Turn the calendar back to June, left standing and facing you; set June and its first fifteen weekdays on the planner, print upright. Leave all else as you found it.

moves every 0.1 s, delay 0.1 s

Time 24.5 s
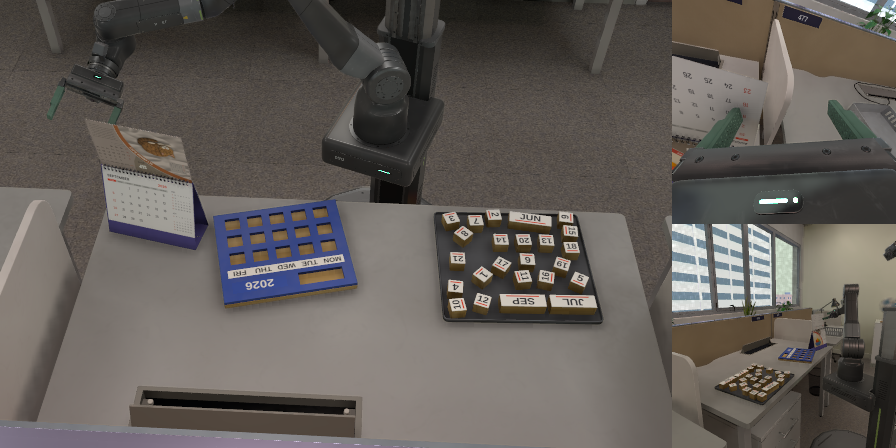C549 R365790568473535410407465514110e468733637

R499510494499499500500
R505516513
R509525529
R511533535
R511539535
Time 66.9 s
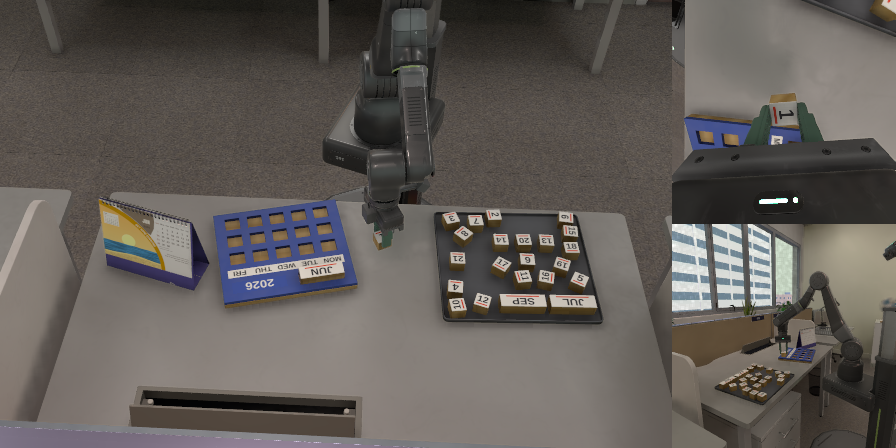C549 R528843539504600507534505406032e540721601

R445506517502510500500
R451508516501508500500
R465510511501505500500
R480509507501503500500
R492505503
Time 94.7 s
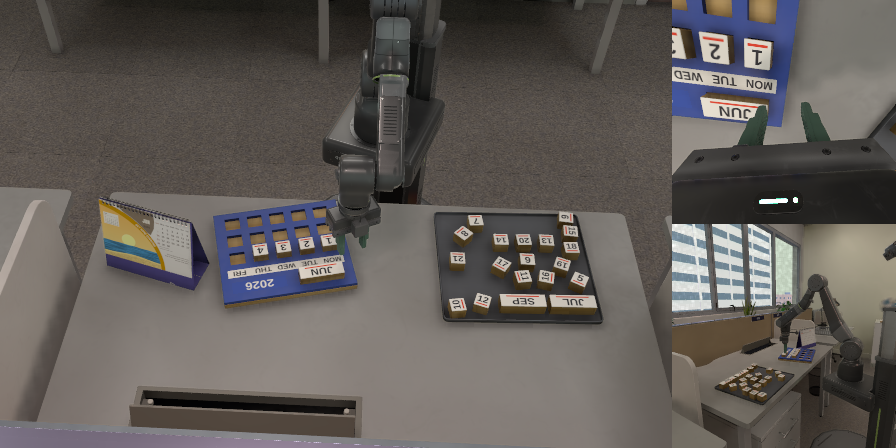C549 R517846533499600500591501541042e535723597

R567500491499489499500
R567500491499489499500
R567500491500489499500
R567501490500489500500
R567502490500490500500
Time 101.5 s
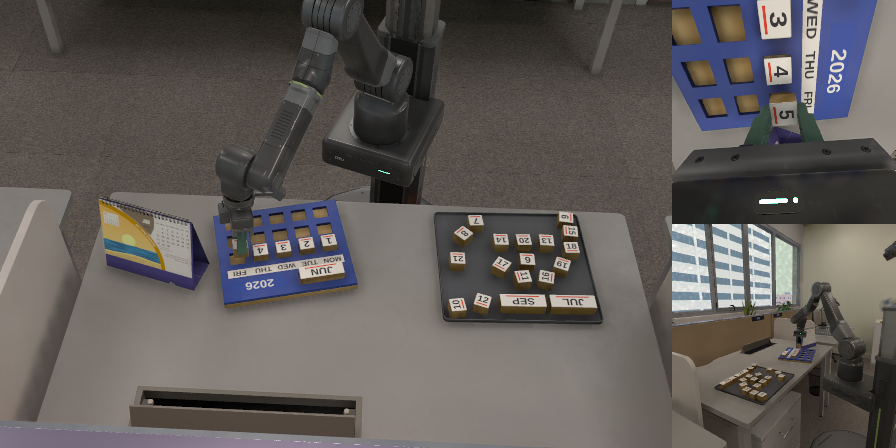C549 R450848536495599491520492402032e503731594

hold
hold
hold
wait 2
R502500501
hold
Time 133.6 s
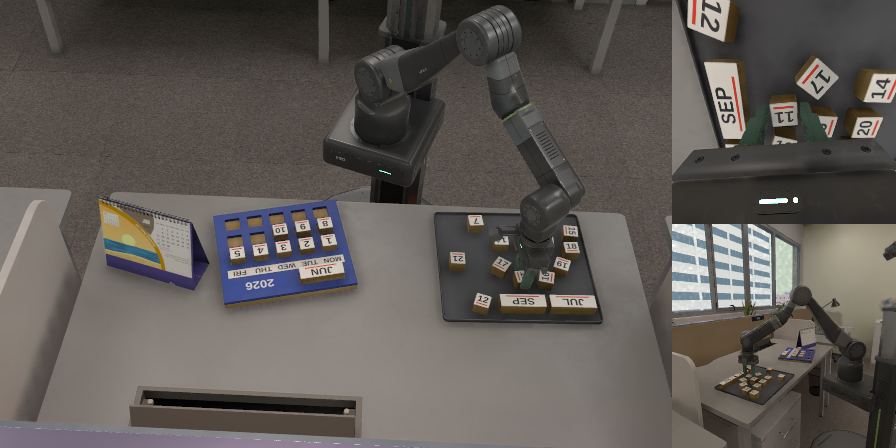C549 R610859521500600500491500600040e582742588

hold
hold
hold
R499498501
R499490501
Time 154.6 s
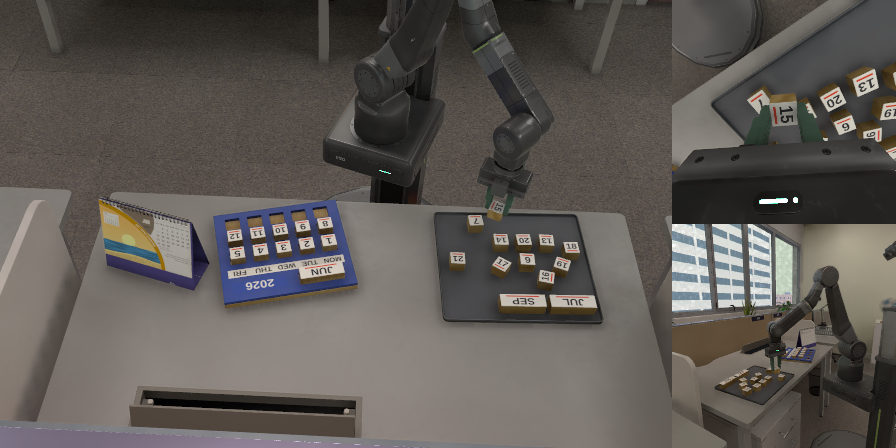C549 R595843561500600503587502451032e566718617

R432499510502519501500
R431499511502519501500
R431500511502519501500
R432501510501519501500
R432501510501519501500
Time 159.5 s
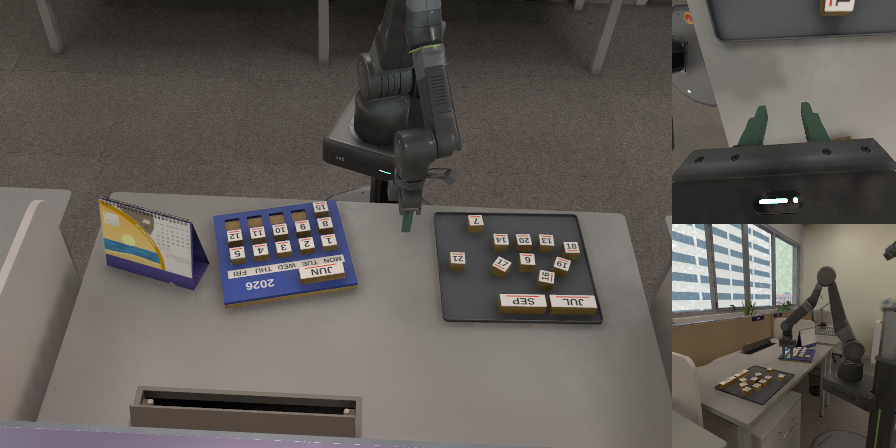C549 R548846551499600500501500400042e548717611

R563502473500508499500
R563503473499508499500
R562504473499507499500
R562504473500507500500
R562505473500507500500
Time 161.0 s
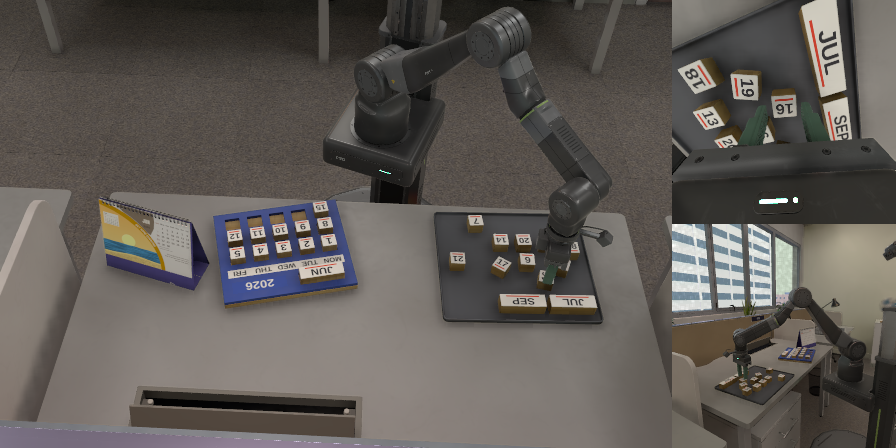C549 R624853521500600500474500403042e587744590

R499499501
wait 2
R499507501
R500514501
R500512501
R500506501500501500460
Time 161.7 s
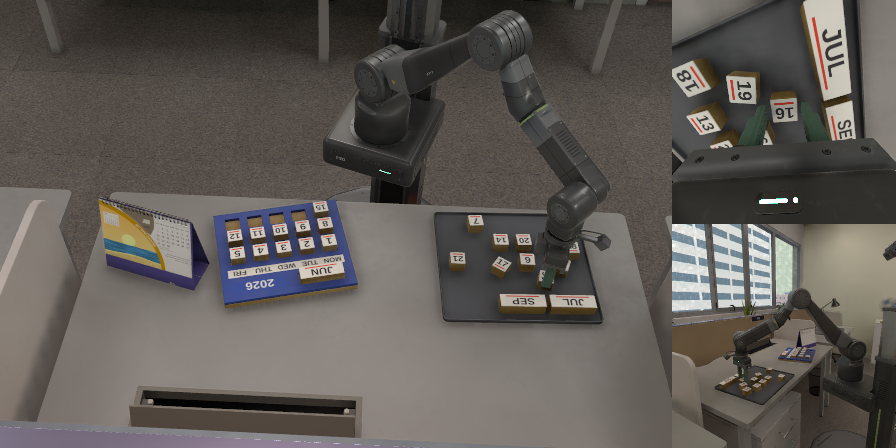C549 R624857521500600500474500403042e588746589

R499502501500501500460
R499500501500500500460
hold
R499499501500500500465
hold
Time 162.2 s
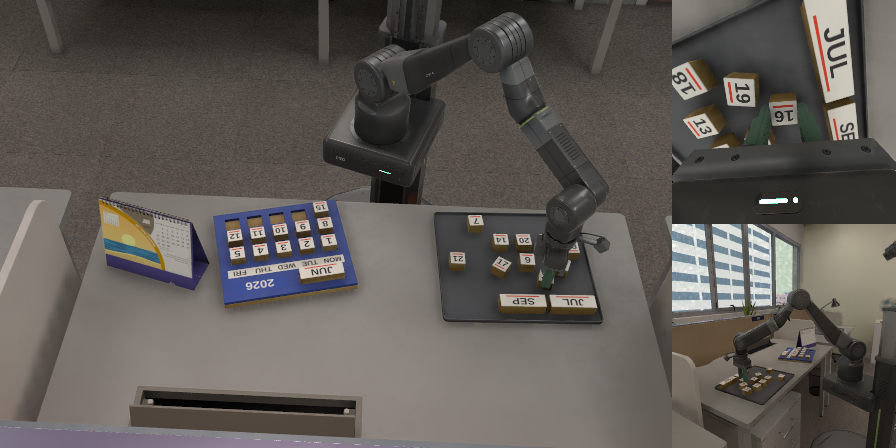C549 R623858521500600500473500404032e588746589

R500497501
R500489501
R497479502499499500500
R481472507499494500500
R463471514500488500500
R448478520500483501500
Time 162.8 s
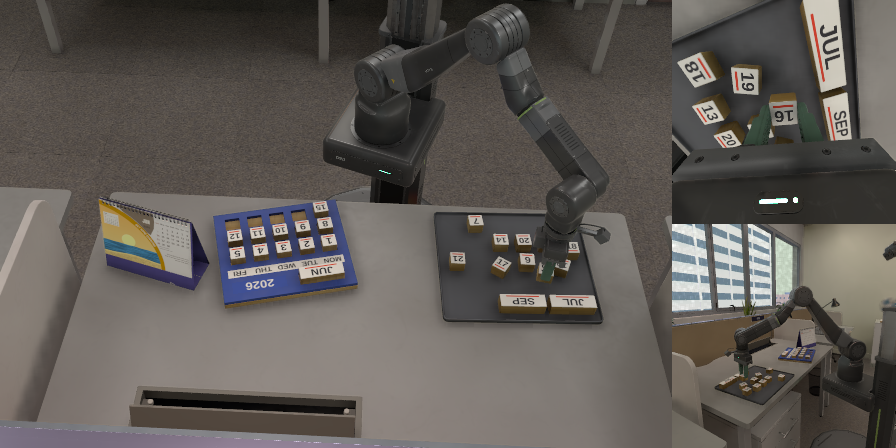C549 R620851522500600500477499403032e585741592

R440487524499479501500
R437492525499476501500
R436494525499474502500
R436496525499472502500
R436497525499471502500
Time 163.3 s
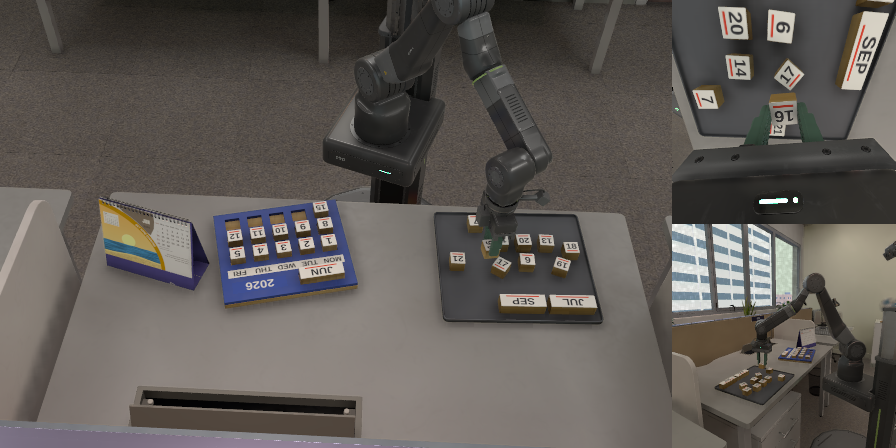C549 R588844533499600498518498402032e566725602

R436498525499470501500
R436498525499469501500
R436499525498468501500
R436499525498468501500
R436500525499469501500
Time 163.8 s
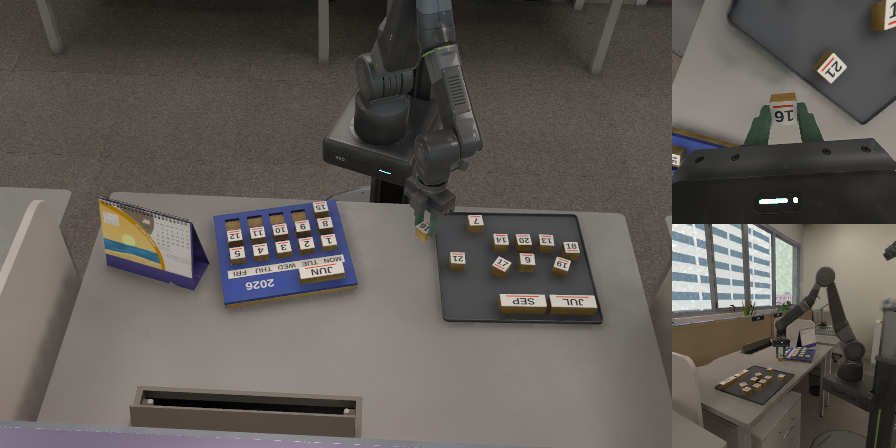C549 R552843545501600494569495428032e549717612

R436501525499470500500
R436501524499470500500
R436502524498471500500
R437503525499473500500
R437504525499475500500
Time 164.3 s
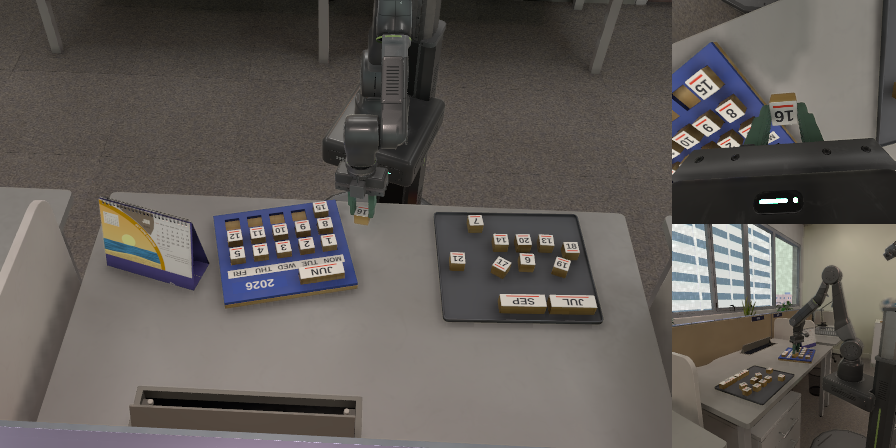C549 R517844558506600493597493478032e533714618

R439506523499478500500
R444508521499481500500
R458509516500487501500
R474508509500492501500
R488505504
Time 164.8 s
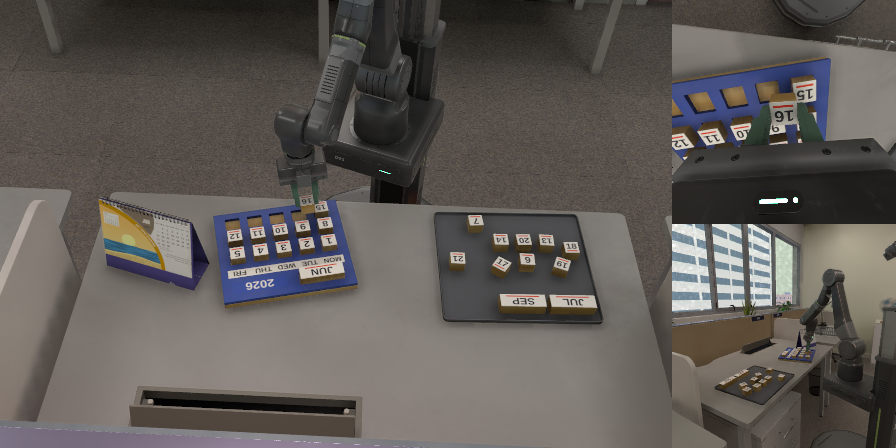C549 R486847569509599493598492516032e519716616

hold
R500500500
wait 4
R501500500
hold
hold
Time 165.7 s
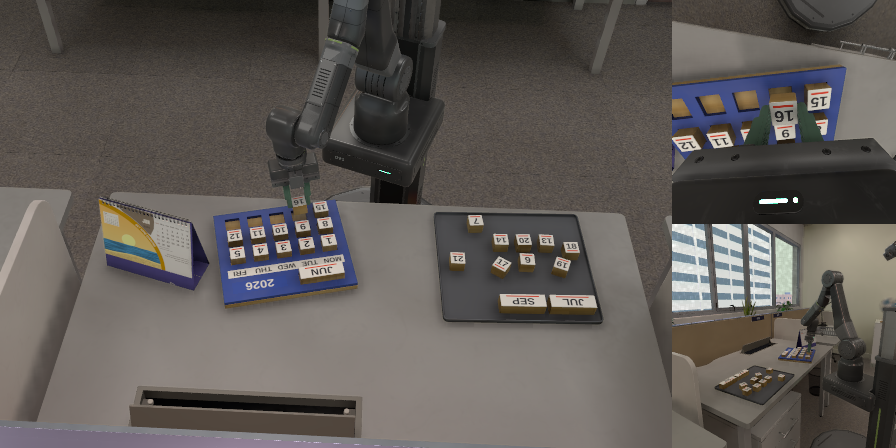C549 R483849570509599494598492519032e517717614

R501499501
hold
R500503500
R500510500
R500512500
R500508500
R499504502
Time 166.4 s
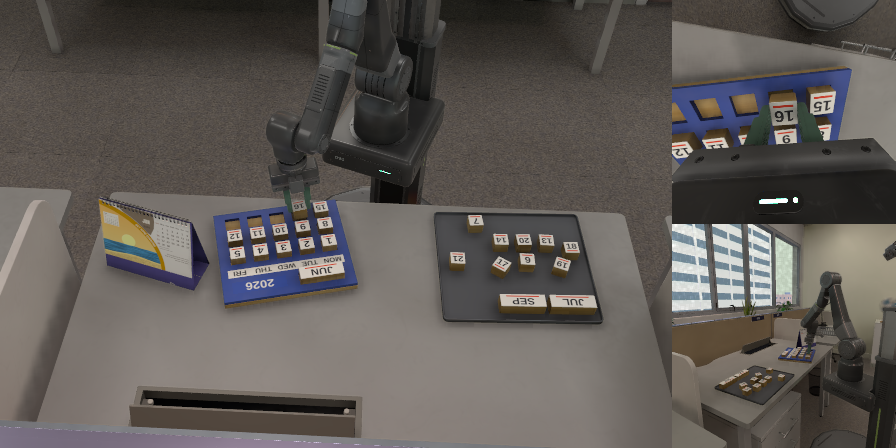C549 R483853569509599494598492519032e515718612

R497502503
R498503502502500503500
R501506501506500507500
R502506500506500508510
R501503501503500504505
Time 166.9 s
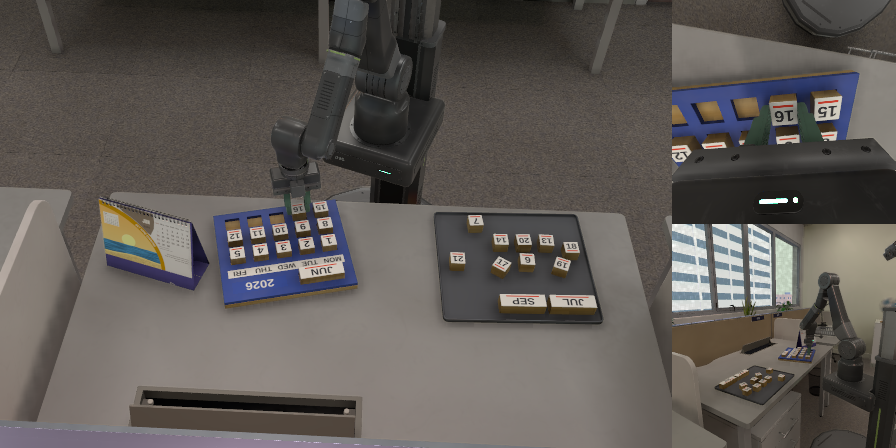C549 R483855570502600499598498519032e516719609

hold
hold
hold
hold
R501495500
R501487500
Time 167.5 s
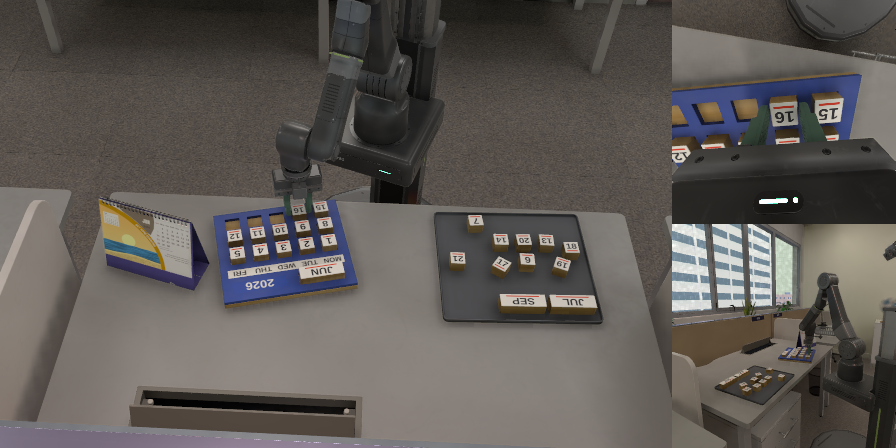C549 R483856570500600500598500518037e517719608

R511481497500498500500
R530480490500496500500
R546484483500493500505
R555490480500491500500
R558494479500490500500
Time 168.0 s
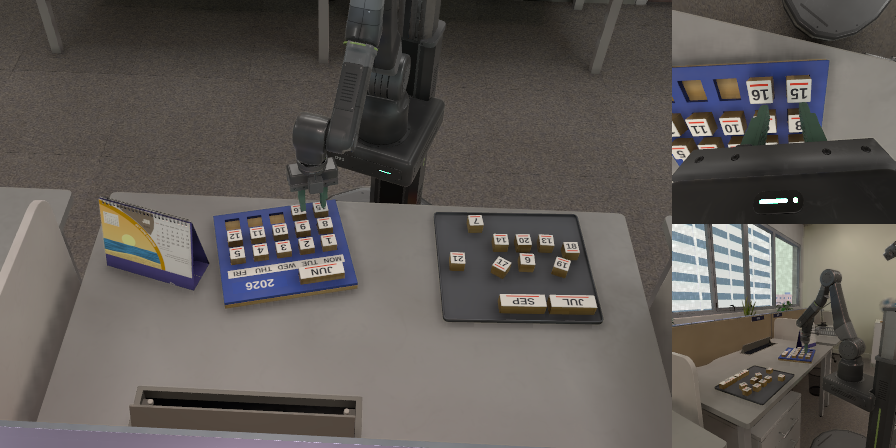C549 R494847566500600500597500524037e525716614

R559497479500489500500
R559498478500489499500
R559499478500488499500
R559501478500487499500
R559502478499487499500
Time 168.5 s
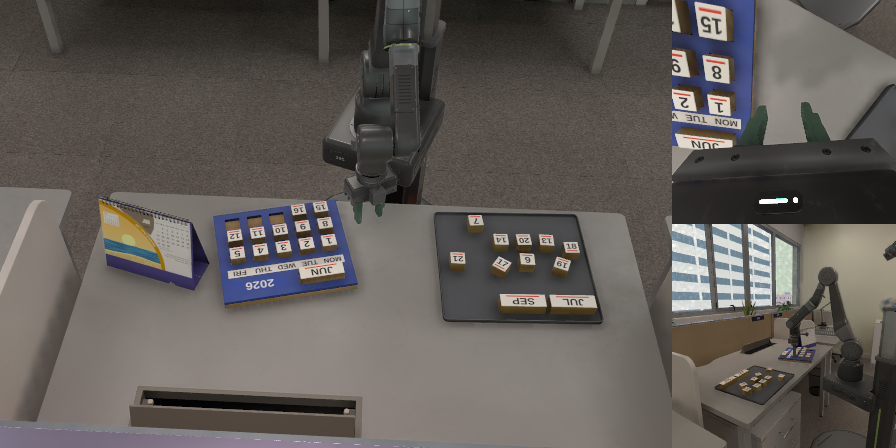C549 R527845555499600501590500544042e539716613

R559502478499487499500
R559502478500487499500
R559503478500488499500
R558504478500488499500
R558505478500488499500
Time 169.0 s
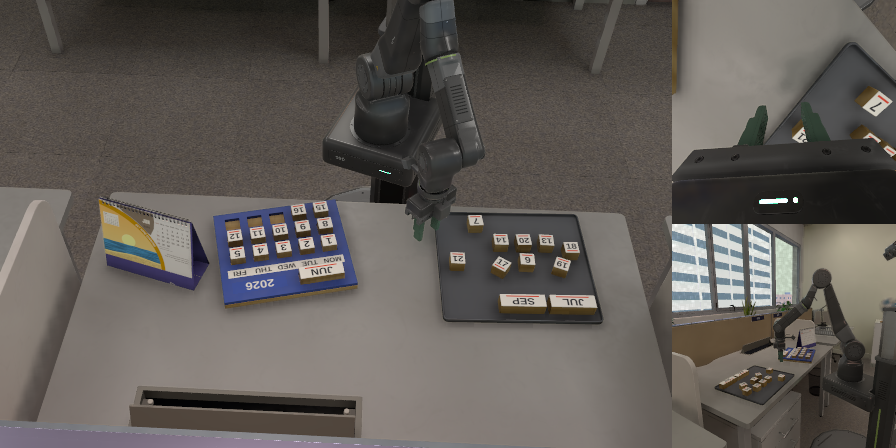C549 R560847544499600500577500564042e553720606

R558506478499489499500
R556507479499490499500
R552508480500492499500
R542508484500494500500
R528508490500496500500
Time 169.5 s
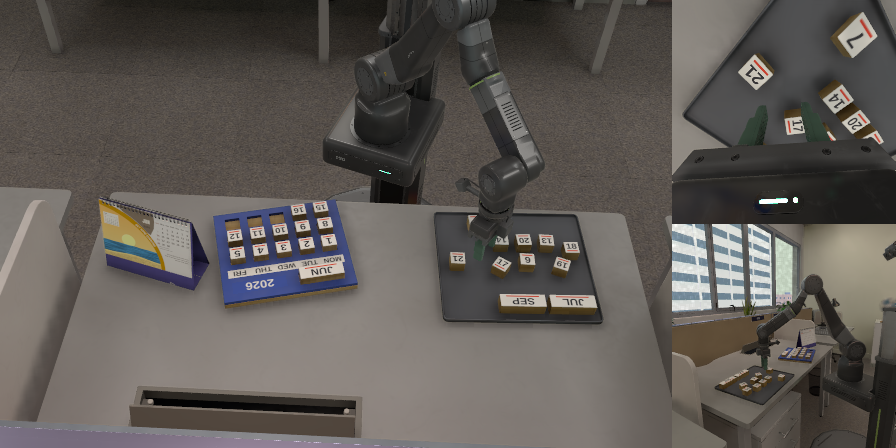C549 R594851532500600500562500579042e572731597

R514506496500498499500
R505503499
hold
hold
hold
hold
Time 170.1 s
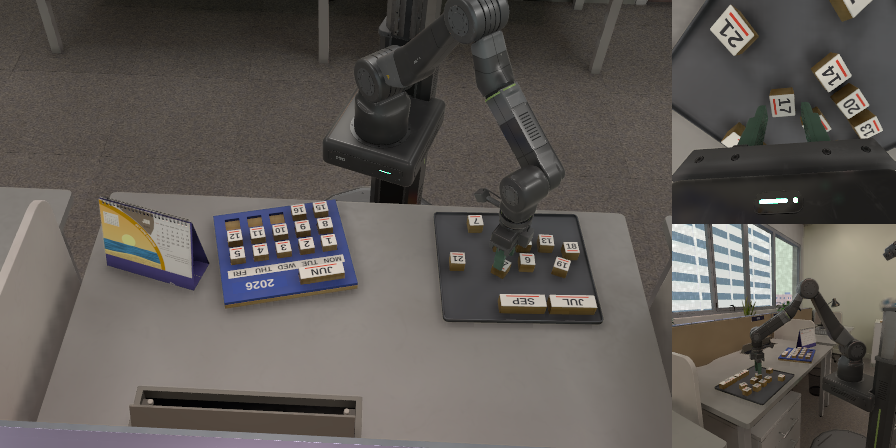C549 R600853530500600501559500580042e575733595

hold
R498499501
hold
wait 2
R499507501
R498514501
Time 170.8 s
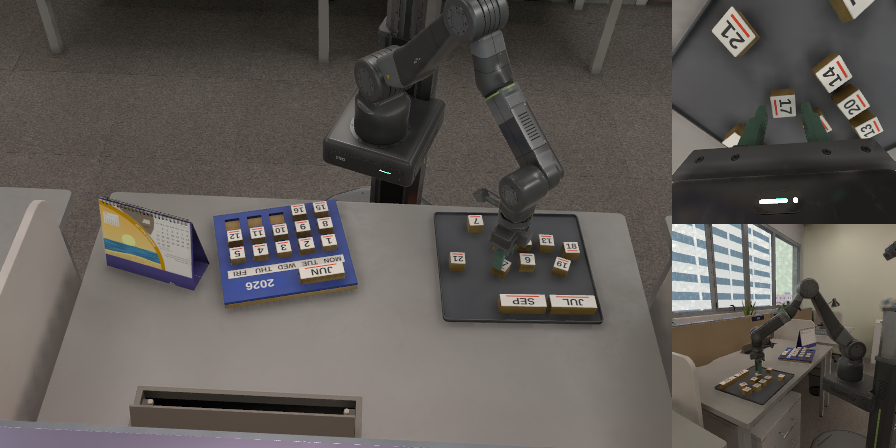C549 R599853530500600501559500580042e575733595

R499512501
R500506501499500500460
R499502501499500500460
R499500501500500500460
hold
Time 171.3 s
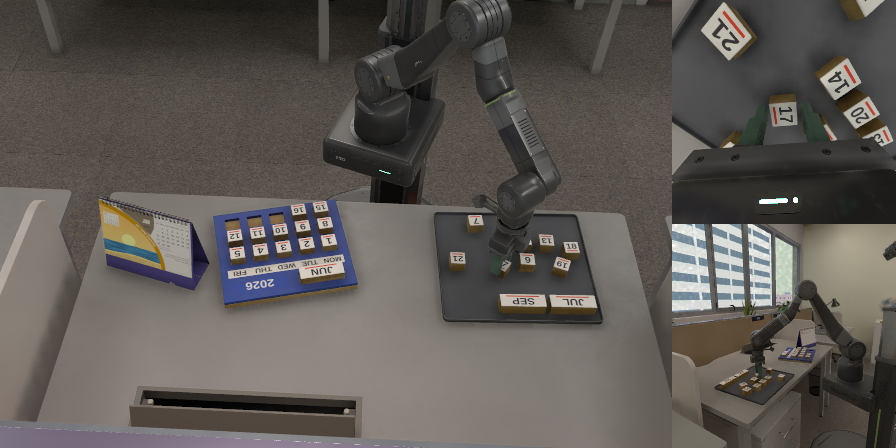C549 R599858530500600500559500580041e576735593

R500499501500500500490
R500499501500500500490
R500498501500500500490
R499491500
R497481501
R485473506500505500500
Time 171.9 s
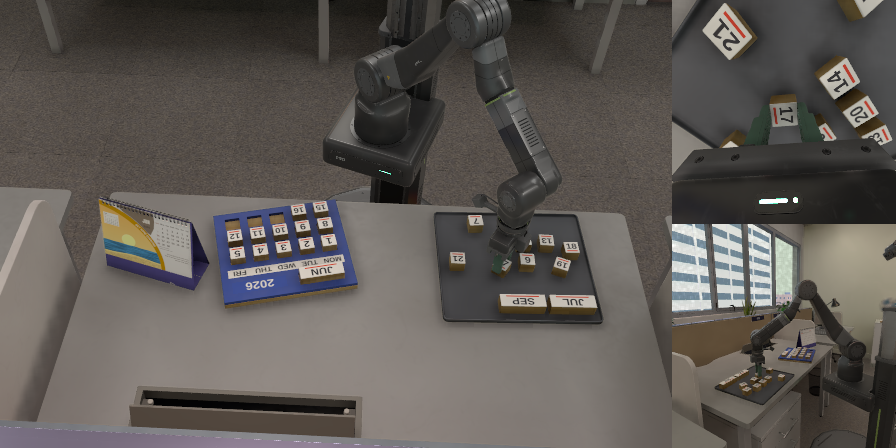C549 R599857530500600500559500580032e576735594

R471470510500512500500
R455477515500519501500
R445486518500524502500
R440492519500527502500
R439494520500530502500
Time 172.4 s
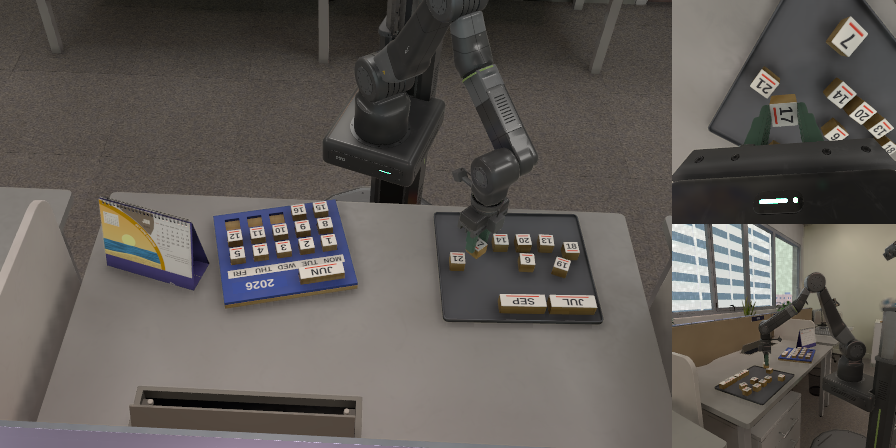C549 R581845535499600500579501562032e563724602

R439496520501532502500
R440497520501534502500
R440497520501535502500
R439498521501536501500
R439499521502537501500
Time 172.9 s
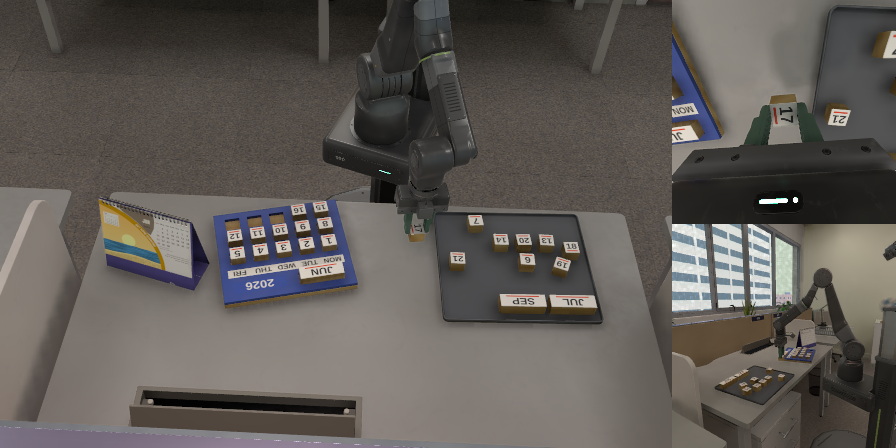C549 R547843545497600503600503504032e548718608

R439500520502537501500
R440500520502536502500
R440501520502535501500
R440502520502534501500
R440502520502533501500
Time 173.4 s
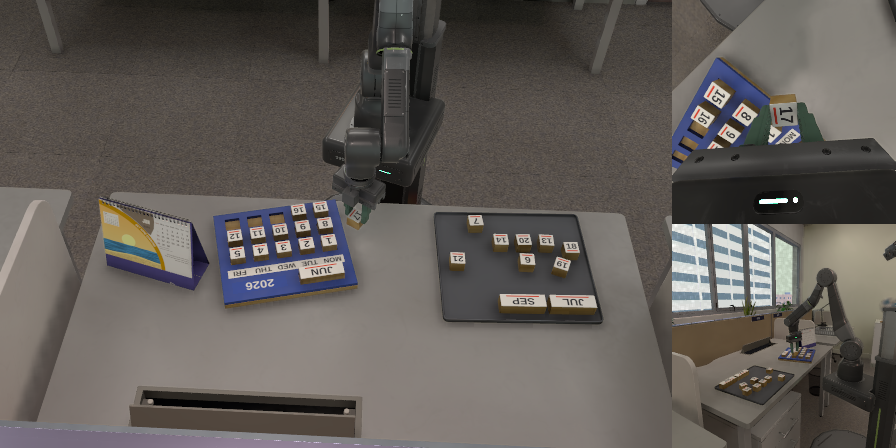C549 R514843555500600507579505439032e533716610

R440503520502531501500
R441505519501529500500
R444506518501526500500
R449507516501521500500
R463509512501514501500
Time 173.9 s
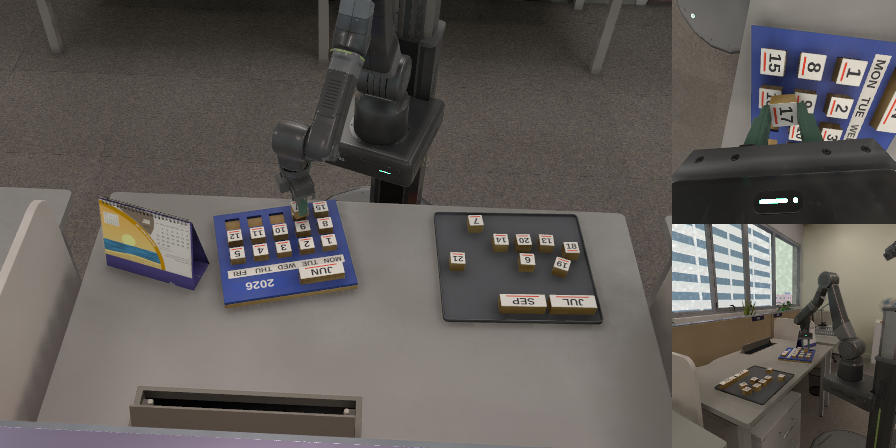C549 R481845564505599509534507406032e517719609

R478509507501508501500
R491505503500504501500
R498501501
hold
hold
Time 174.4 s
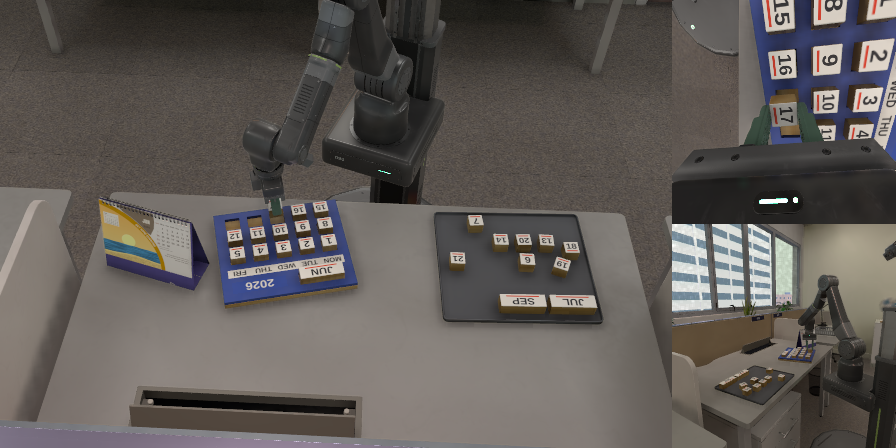C549 R470849568506599509519508402032e510722607

hold
hold
hold
R502500500
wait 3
R501506500
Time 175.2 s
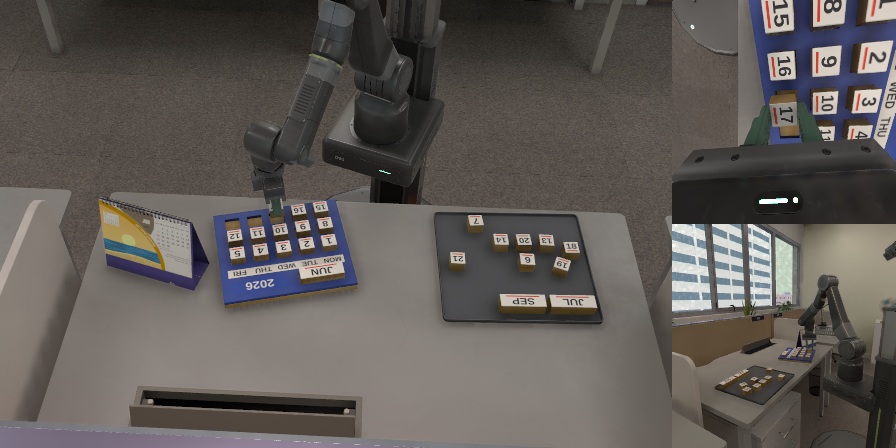C549 R470849567506599509519508402032e510722607

R502512500500499499500
R502511500
R501506500500500500500
R500502499
R499501498499500501500
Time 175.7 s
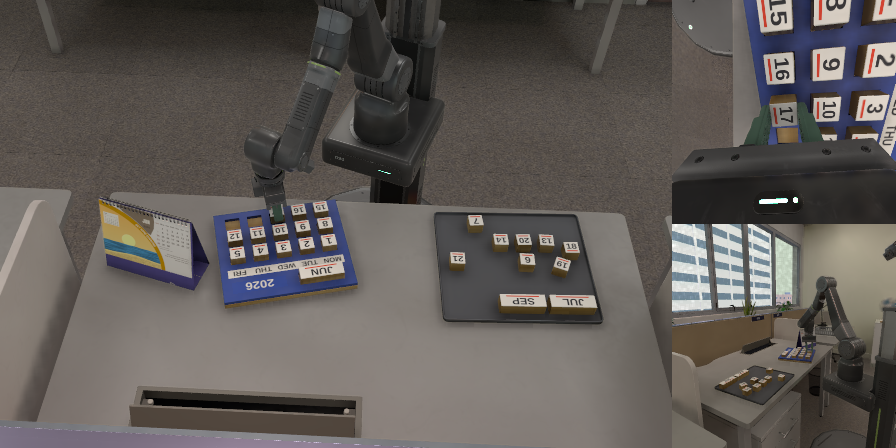C549 R470853567506599509519508402032e509724604

R499504499495500504500
R501507501491500506510
R502504501493500505505
R501501500
hold
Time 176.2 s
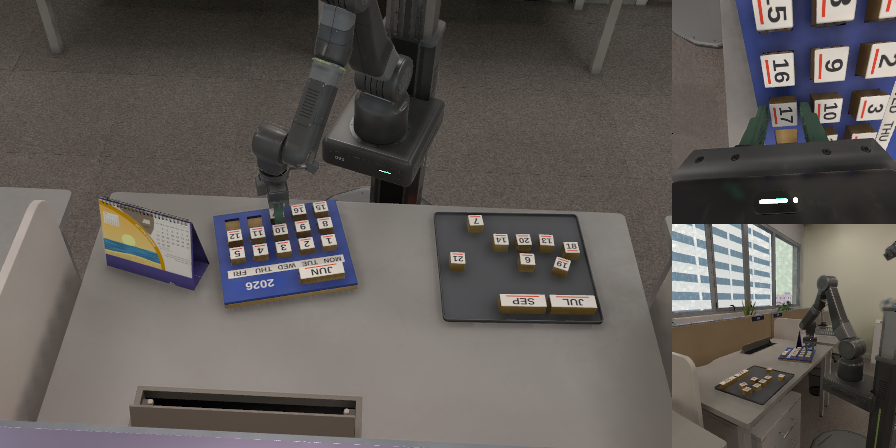C549 R470856567500600500519500402042e510722605

hold
hold
R501498501
R501490501
R505482500
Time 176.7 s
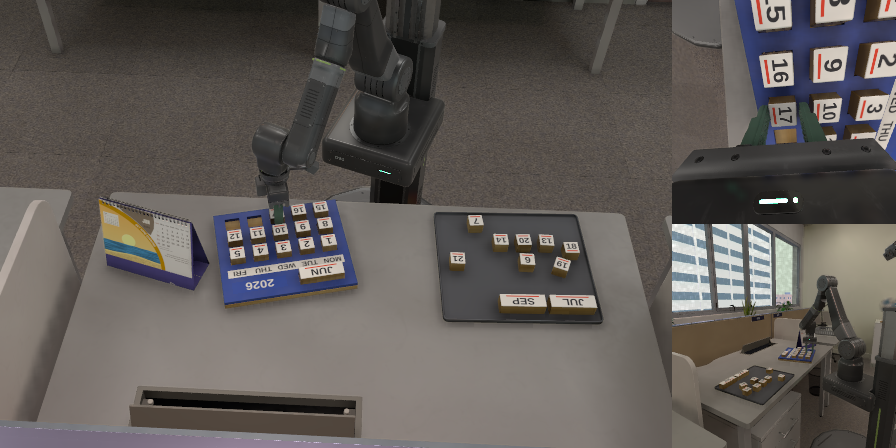C549 R470855567500600500519500402037e510722605

R524481496500501500500
R545484493500501500505
R558488491500501500500
R563492490500502500500
R565495489500502500500
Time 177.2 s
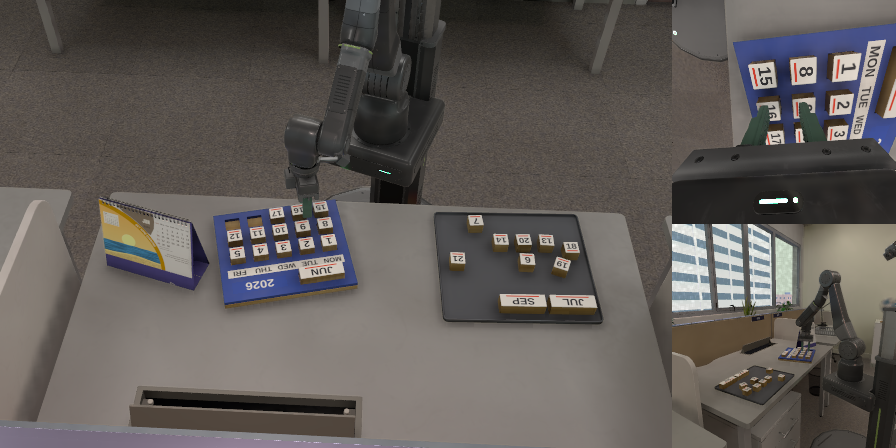C549 R491847564500600500517500401037e521717612

R565497489500502499500
R565498490500502499500
R565499490499503499500
R565499489499503499500
R564500489500502499500
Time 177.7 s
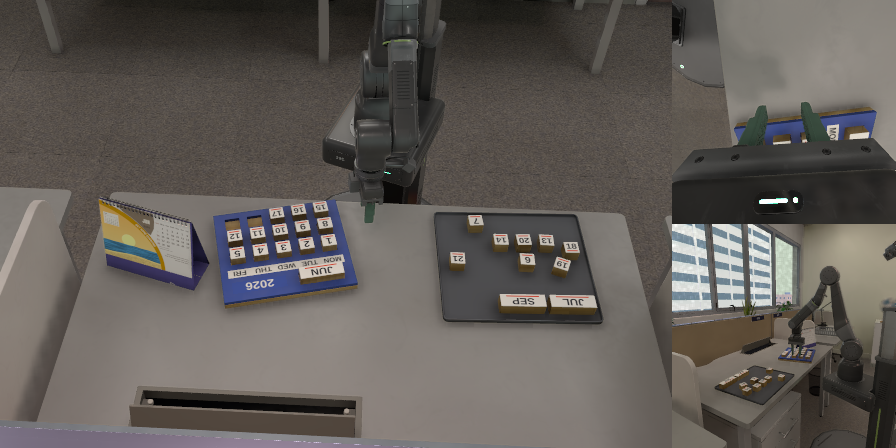C549 R527846559499600500513500401042e537715615

R564500489500502499500
R565500488500503499500
R565501489500503499500
R565502489500503499500
R565502489
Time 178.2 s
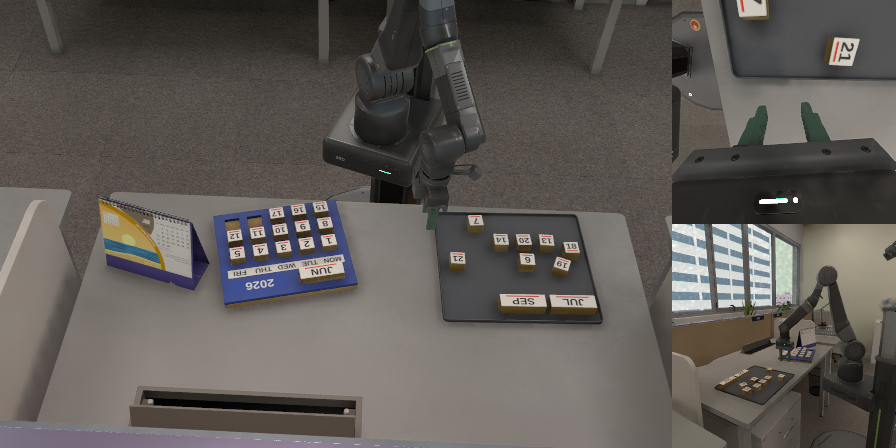C549 R562846554499600500508500400042e552716614

R564502489500502499500
R564503488500503499500
R564503488500503499500
R564503489499502499500
R564504489499502499500
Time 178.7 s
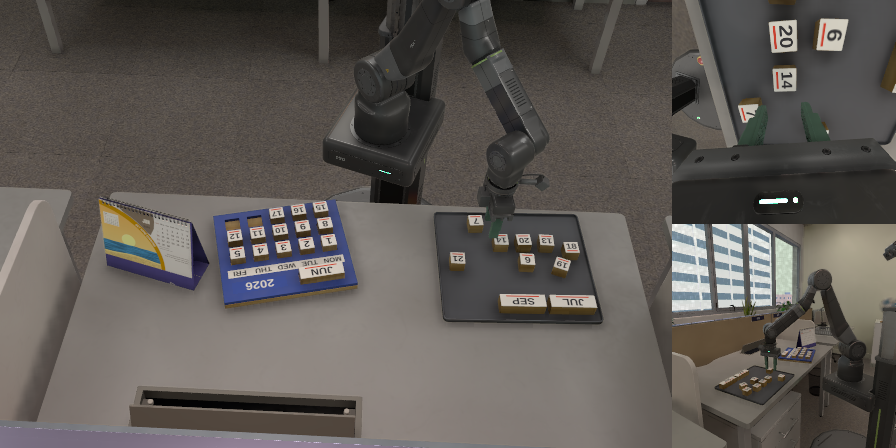C549 R598847549499600500503500400042e569723609

R564505489500502499500
R563505489500502499500
R560506489500502499500
R554507490
R540508493500501500500
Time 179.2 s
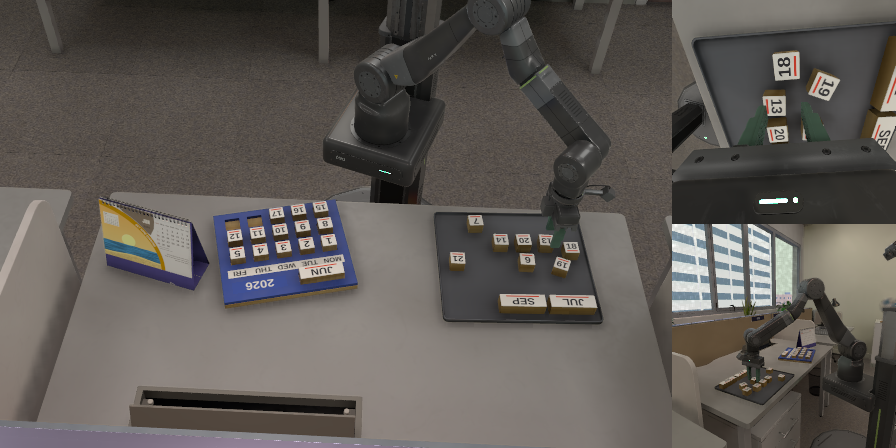C549 R633850544500600500500500400042e588734605

R524507497
R510504499
R502500500
R499499500
hold
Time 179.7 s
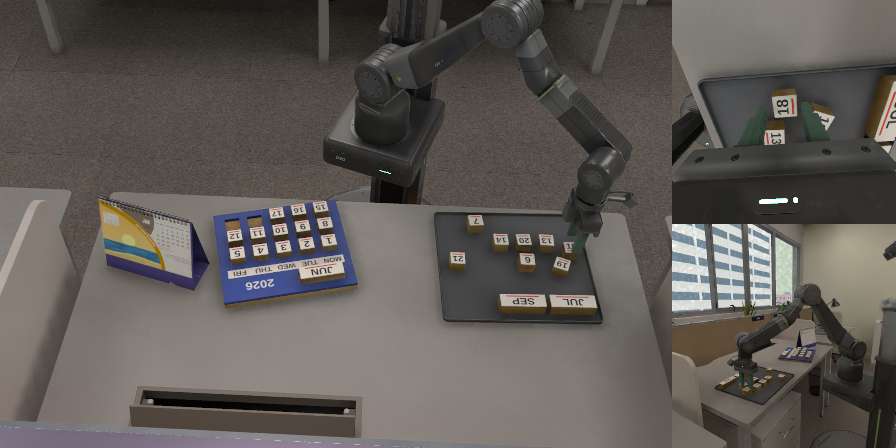C549 R642853543500600500499500400042e596741603

hold
hold
hold
R498499501
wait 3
R499508500
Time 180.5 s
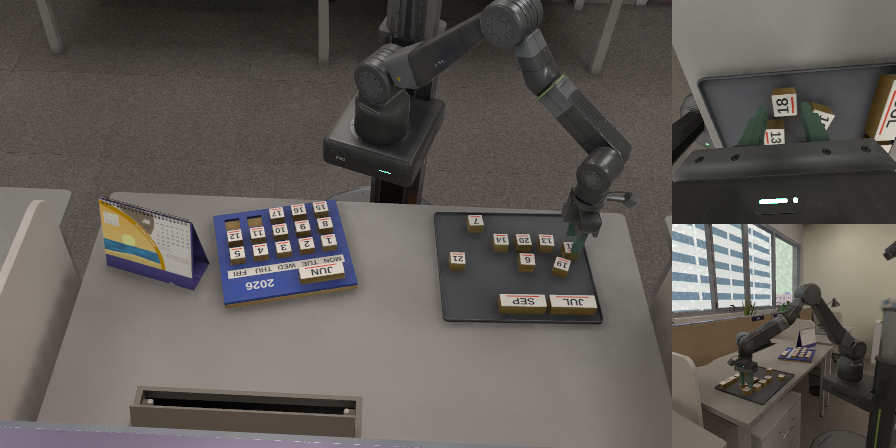C549 R642853543500600500499500400042e595741603

R499515500
R500513500
R500507501500501499460
R499502501500501499460
R499500500499500500460
